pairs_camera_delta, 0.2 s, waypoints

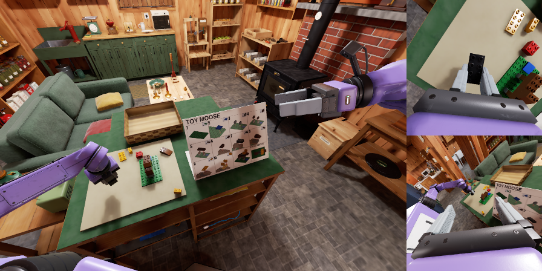R 197 -79 378, -92 10 37, 30 -42 86, 94. L -392 180 642, -22 55 81, 67 -51 53, 31. Base. Camera 1522, 0 -71 -70

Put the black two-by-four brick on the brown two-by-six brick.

R: position x=+0 y=+0 z=-1 | L: position x=+47 y=-52 z=+17 rotation rx=+0.5 ry=+7.5 rz=+7.4 grip=-10 | base forward=+0 left=+0 turn_left=+0.0
